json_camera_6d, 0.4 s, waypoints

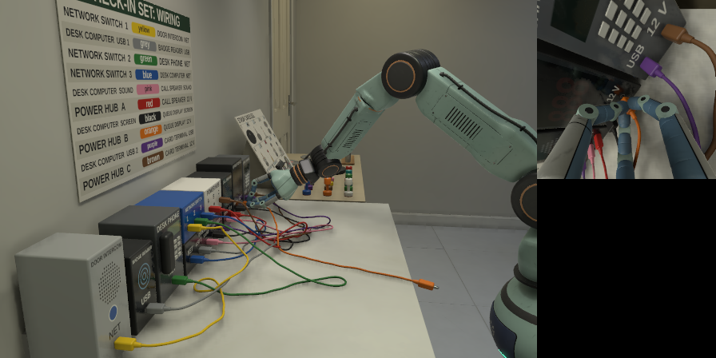R -52 65 1281, -85 46 24, 50 86 11, 3, tips 0 -5 143, 11 4 145, -12 3 145. Base. Camera 381, -1 -98 -22
{"arm": {"position": [-0.052, 0.065, 1.281], "rotation": [0.155, -0.213, 0.965, 0.498, 0.860, 0.110], "gripper": 0.003, "thumb": [0.000, -0.005, 0.143], "index": [0.011, 0.004, 0.145], "middle": [-0.012, 0.003, 0.145]}, "base": [0.000, 0.000, 0.000]}

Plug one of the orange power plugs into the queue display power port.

{"arm": {"position": [-0.062, 0.066, 1.283], "rotation": [0.154, -0.214, 0.965, 0.498, 0.860, 0.111], "gripper": 0.010, "thumb": [0.000, 0.008, 0.134], "index": [-0.014, -0.008, 0.127], "middle": [0.013, -0.008, 0.128]}, "base": [0.000, 0.000, 0.000]}
